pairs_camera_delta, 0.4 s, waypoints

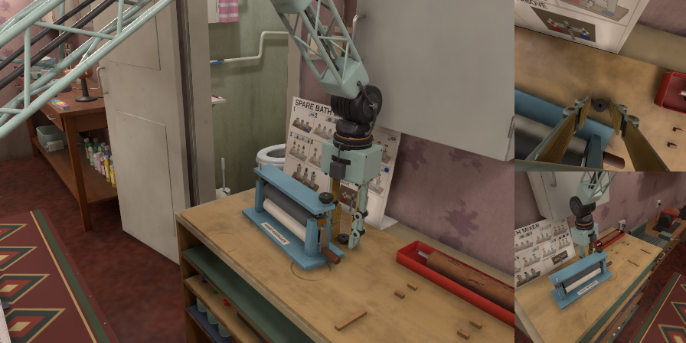R 221 157 1064, 0 92 38, 69 28 -67, 48. Base. Camera 591, 0 -92 -38

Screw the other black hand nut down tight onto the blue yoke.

position x=+0 y=+0 z=+0 rotation rx=-0.1 ry=+0.1 rz=+0.0 grip=-39 | base forward=+0 left=+0 turn_left=+0.0
